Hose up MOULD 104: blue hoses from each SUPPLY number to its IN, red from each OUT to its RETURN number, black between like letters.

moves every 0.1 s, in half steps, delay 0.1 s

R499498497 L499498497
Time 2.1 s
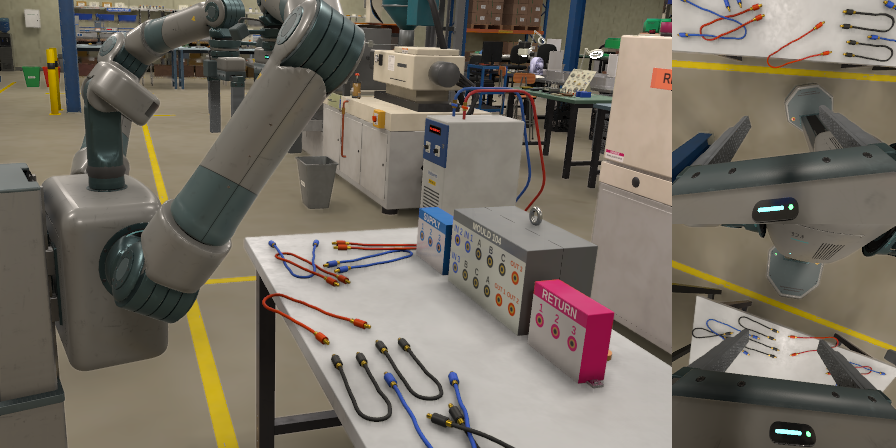C516 R473556570500600500452500588128e492507489 L439564638500600500548500412128e370524680

B502502499
B508508495
B517517490
B526525485
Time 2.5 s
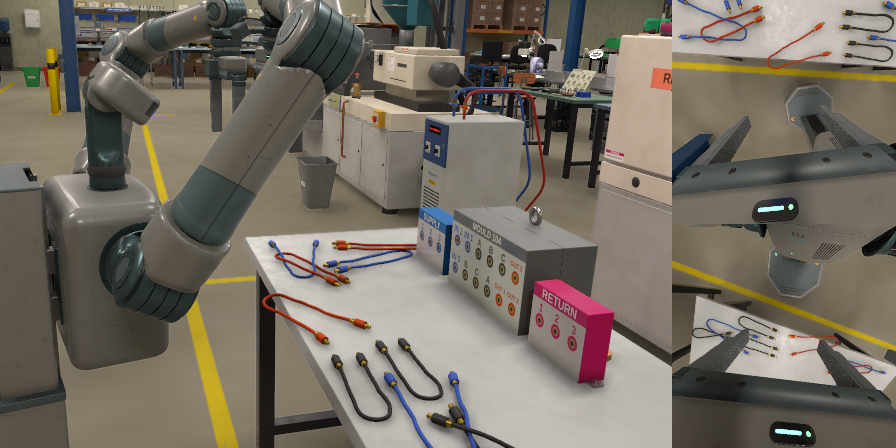C516 R475556572500600501453500588128e493507492 L441563640500600500547500412128e374524685

R502502510 B533532481
B539538478
B544542476
B546544474
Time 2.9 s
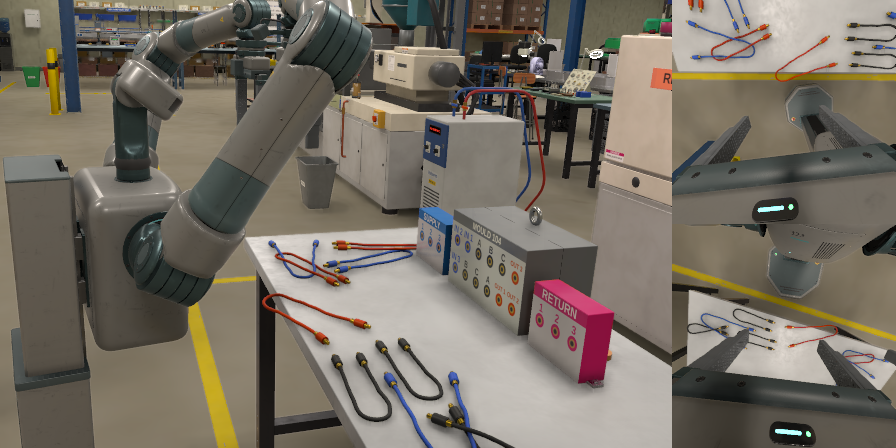C516 R486556592500600500460500592128e497507507 L457564663500600500540500408128e391524707

B547545473
B547544473
B545542474
B541539476
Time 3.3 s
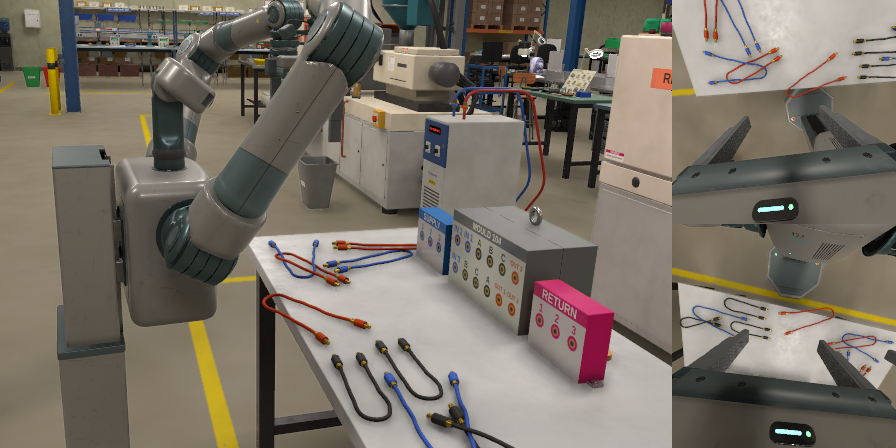C516 R497556608500600500467500594128e502507525 L473564681500600500534500406128e413524733

B535534480
B529528484
B521521488
B513513492
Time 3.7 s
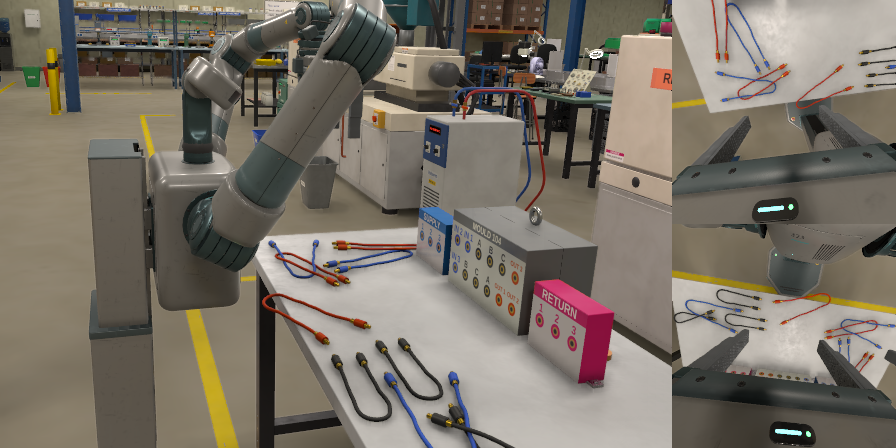C516 R506556620500600500471500596128e507507536 L486564694500600499529500404128e428524748

hold
hold
hold
hold
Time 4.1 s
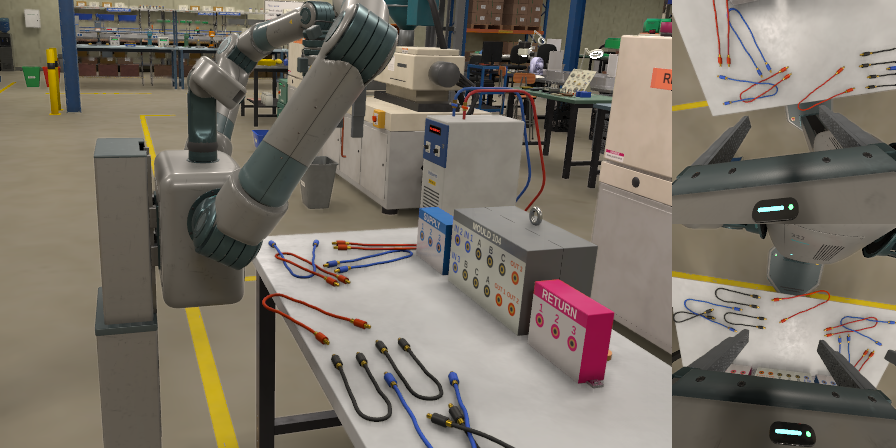C516 R506556619500600500472500596128e507507537 L487563694500600500528500404128e430524750

hold
hold
hold
hold
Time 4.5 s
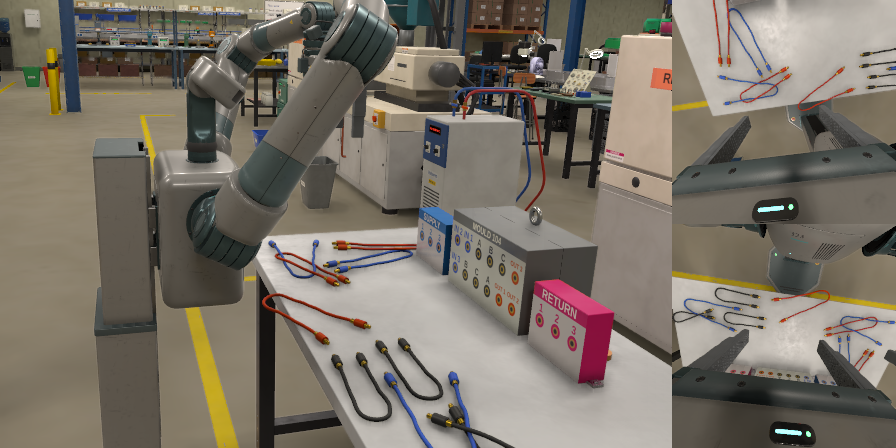C516 R507556621500600500472500596128e507507537 L488564695500600500528500404128e430524750

hold
hold
hold
hold
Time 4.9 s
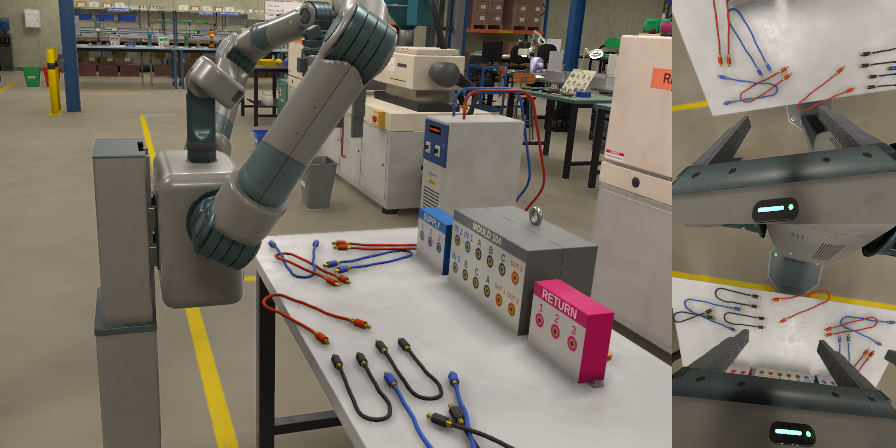C516 R507556620500600500472500596128e507507537 L487564694500600500528500404128e430524750

R499496498 L499496498
R497490497e502492501 L497488497e502490501
R497478497e502480501 L497478497e502480501
R497468497e502468501 L497466497e502468501
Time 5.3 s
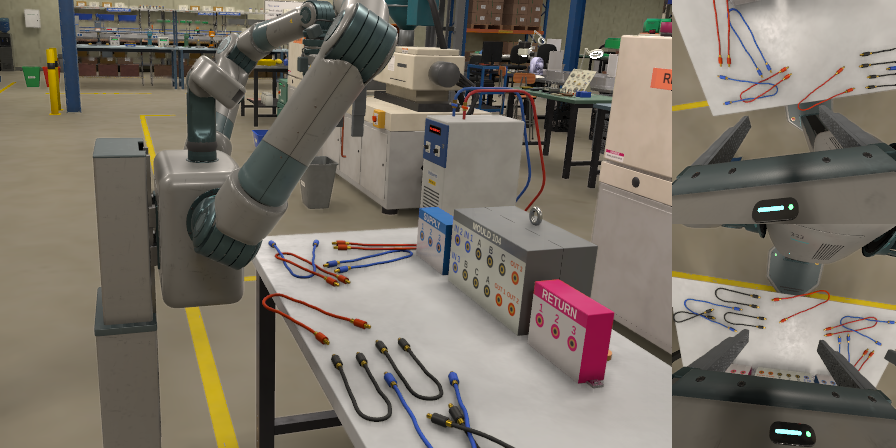C516 R507555620500600500472500596128e507506537 L487562694500600500528500404128e430523750

R497456497e504460501 L499458498e504458501
R499448498e503452503 L499446498e504450499
R499438498e501448504 L499436498e505444497
R499434498e501446504 L499434498e503444497
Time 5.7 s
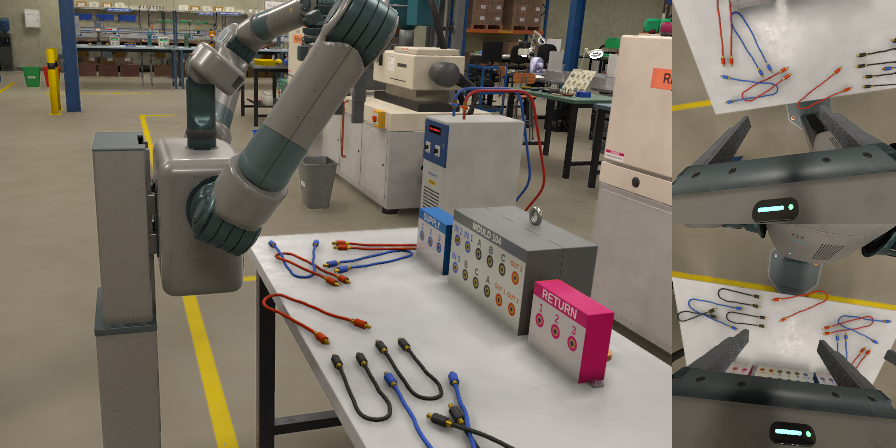C516 R507546620500600500472500596128e507498538 L487554694500600500528500404128e430515750

R497438497e501448502 L497438497e502446499
R497444497e501448502 L497444497e502448499
R499448498e502450501 L497446497e504448499
R499450498e504450501 L499450498e504450501
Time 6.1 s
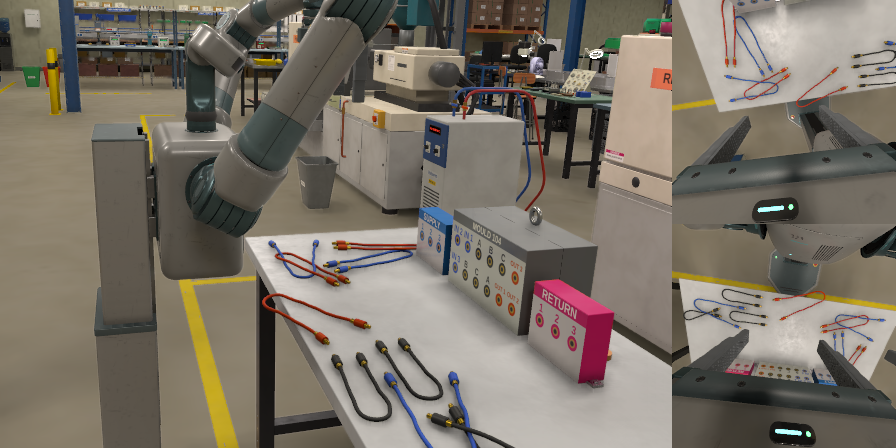C516 R507536620500600500472500596128e507489538 L487544694500600500528500404128e430506749

R499448498e504450501 L499448498e504448501
R499446498e504448501 L499446498e502448501
R497444497e502448501 L499444498e502446499
R497446497e502448501 L497446497e502448499
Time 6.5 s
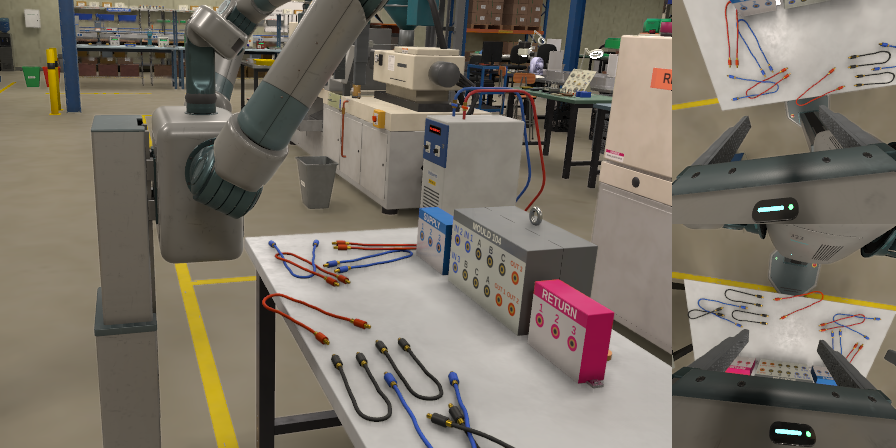C516 R507527620500600500472500596128e507480538 L487535694500600500528500404128e430496749

R497448497e502450501 L497448497e502450501
R499448498e502450501 L497448497e504450501
R499448498e504450501 L499448498e504450501
R499448498e504450501 L499448498e504448501
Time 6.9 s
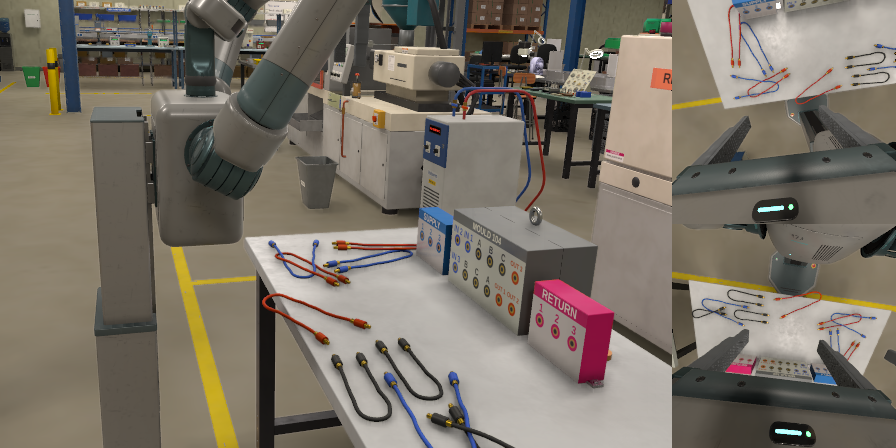C516 R507518620500600500472500596128e507471538 L487526694500600500528500404128e430488749

R497448497e504450501 L499446498e502448501
R497448495e502450501 L499446498e502448499
R497448495e502450501 L497448497e502450499
R497448495e502450501 L497448497e504450499
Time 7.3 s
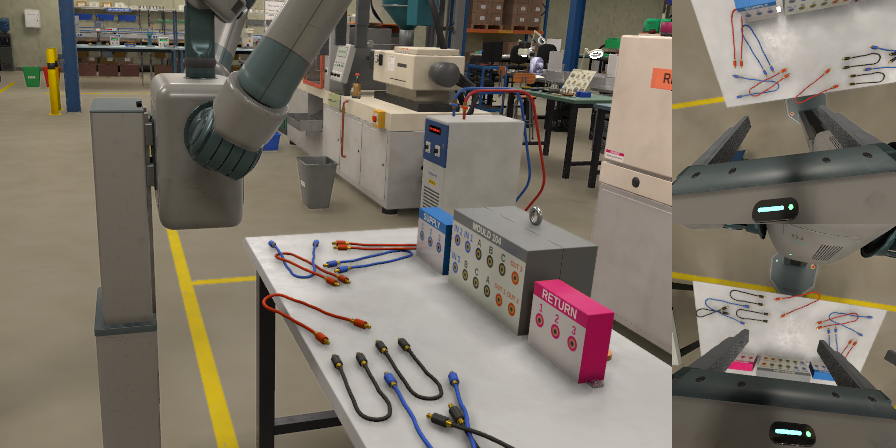C516 R507508620500600500472500596128e507462538 L487516694500600500528500404128e430479749

R499448498e503450503 L497448497e504450501
R499446498e503450503 L499446498e504448499
R499448498e503450503 L499446498e502448499
R497448497e504450501 L499448498e502448499
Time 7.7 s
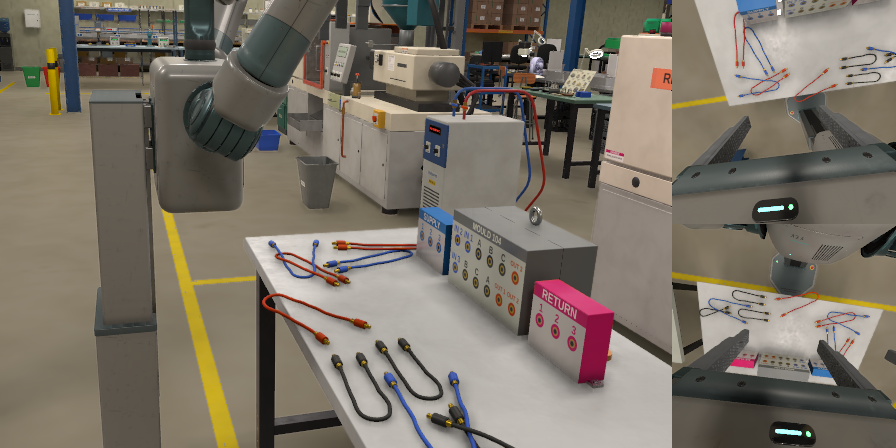C516 R507500620500600500472500596128e507453538 L487508695500600500528500404128e430470749

R497454497e504450501 L497454495e503450503
R497462497e504454499 L497464495e503456503
R499476498e504468499 L497474497e503470503
R499488498
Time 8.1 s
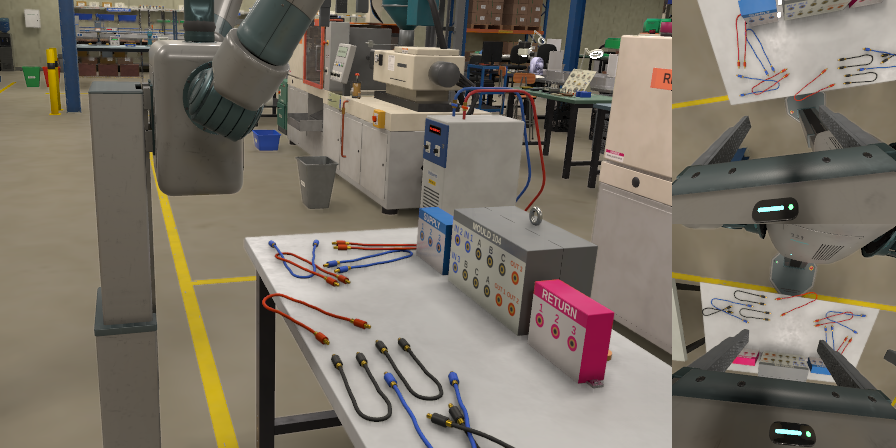C516 R507494620500600500472500596128e507445537 L487501694500600500528500404128e430462750

R499494498
hold
hold
hold
R502514492500506500496 L505514491501504498496
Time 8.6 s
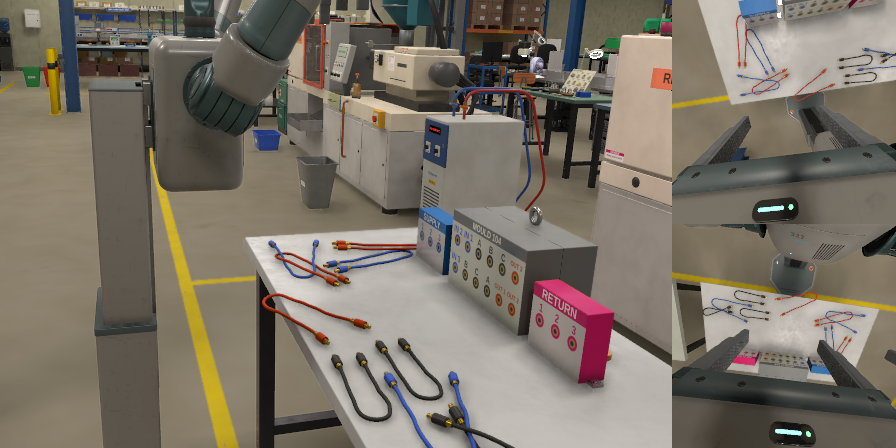C516 R507493620500600500472500596128e507444537 L487501695500600500528500404128e430461750

R512534487500516500486 L513536483501506498487
R528568477499528502500e519518472 L529572473501512496500e531514507
R541598466499540502489e523526463 L542602464502518494490e544518507
R550620458501550504500e528532454 L550626457502522492500e555522506
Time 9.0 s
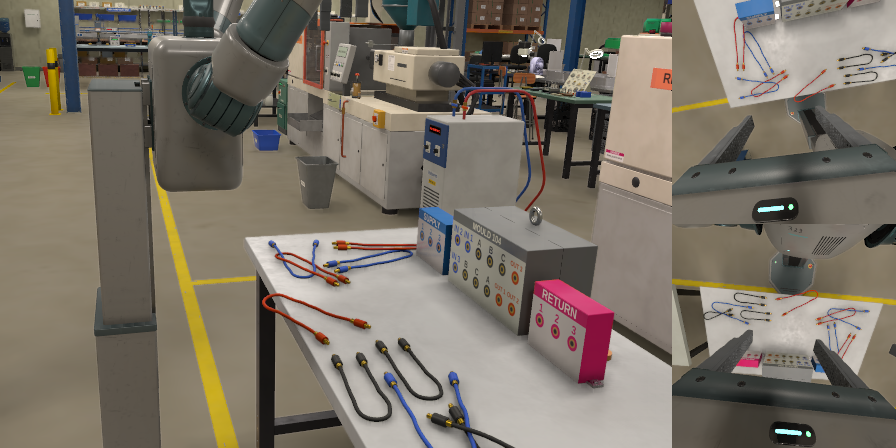C516 R510501619499600500482500598103e510447533 L490509692501600500524500403105e434463751

R551630455501554502489e529536452 L553638449503524490489e568526503
R550634452501556502500e528536454 L552642444501526490500e575528499
R546636449501556502488e530538457 L550644444499526489490e583530495
R543636448501558502500e529540459 L548644443499526489500e591532489
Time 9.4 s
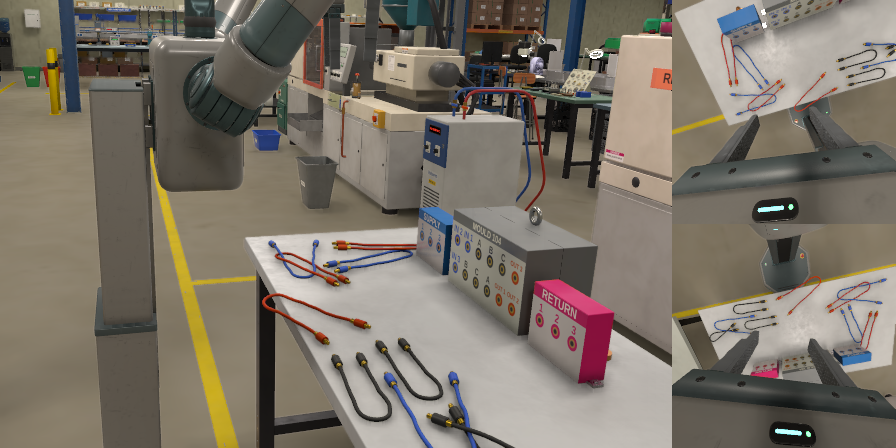C516 R519524611497600500515500599081e514453525 L500533684506600501510501400084e447467751

R541634447501558502489e529542459 L544644442499526489490e599534483
R539634445501556502500e528544460 L543644440499526489500e605540477
R536634442501556502489e535554458 L542644437499526489489e611544470
R531634438501556502500e549578448 L538644434497524489500e615552463
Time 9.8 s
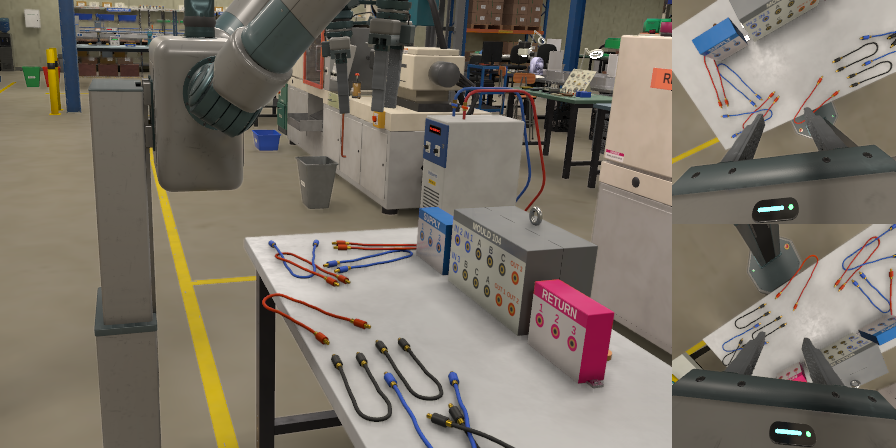C516 R527548602495600502547500588058e519460518 L508558674512599500494501400063e464473747

R528636435502558501488e560606437 L534644433497524489490e619560458
R524636434502558501500e561628428 L531644430497526489500e620572454
R519636435504558501490e552640422 L529646429497526489489e620584448
R514636433504556501500e539650418 L525646428497526491500e616598445
